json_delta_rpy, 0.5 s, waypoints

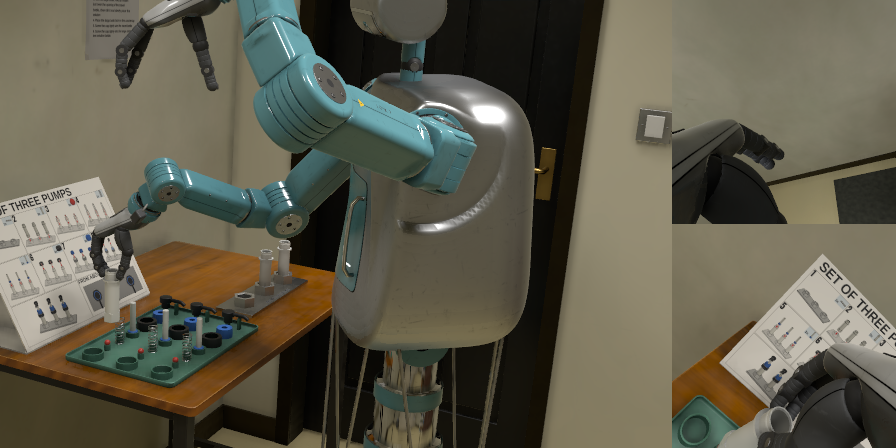R 561 -221 173, 1 0 -100, 87 -49 0, 20, tips 15 29 124, 21 64 125, 4 65 125. L 433 225 605, 0 0 -100, -100 0 0, 96, tips 15 12 123, 21 -106 124, 4 -106 125. Base. Camera 357 1534 761, -13 -96 -26, -99 11 7

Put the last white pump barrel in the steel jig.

{"right": {"position": {"x": -86.3, "y": -87.4, "z": -4.0}, "rotation": {"roll": 0.0, "pitch": 0.4, "yaw": 0.0}, "grip": 0.06, "thumb": {"thumb_x": 1.0, "thumb_y": 14.9, "thumb_z": -4.0}, "index": {"index_x": -0.1, "index_y": -9.0, "index_z": -3.0}, "middle": {"middle_x": -0.4, "middle_y": -5.3, "middle_z": -1.5}}, "left": {"position": {"x": -0.1, "y": -0.8, "z": 0.3}, "rotation": {"roll": 0.1, "pitch": -0.2, "yaw": 0.0}}, "base": {"forward": 0.1, "left": 0.2, "turn_left": 0.0}}
